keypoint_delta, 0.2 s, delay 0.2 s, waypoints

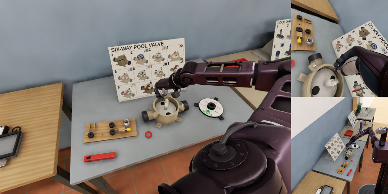R 69 486 432, 0 100 0, -80 0 61, 0, tips 13 35 104, 20 45 106, 5 45 105, -9 34 55, -18 33 50. Base. Camera 1456, 0 75 67, 100 0 0

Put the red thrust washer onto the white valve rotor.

R501500500521499483477499516t499470502i497534501m499487471r500500500l500500500 B500500500
